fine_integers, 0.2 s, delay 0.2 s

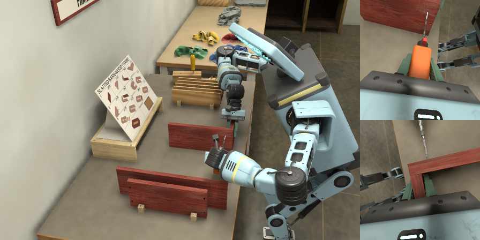R 341 -3 95, 6 42 -91, 99 -13 0, 22. L 397 220 117, -9 -76 -64, -99 13 -1, 42. Base. Camera 431 1433 1117, 9 -83 -55, -100 -9 -3
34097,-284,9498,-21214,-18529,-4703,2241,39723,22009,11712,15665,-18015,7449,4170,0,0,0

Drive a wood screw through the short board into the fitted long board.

34076,-293,9519,-21227,-18529,-4718,0,39598,21989,11471,15665,-18018,7436,3169,2,4,0
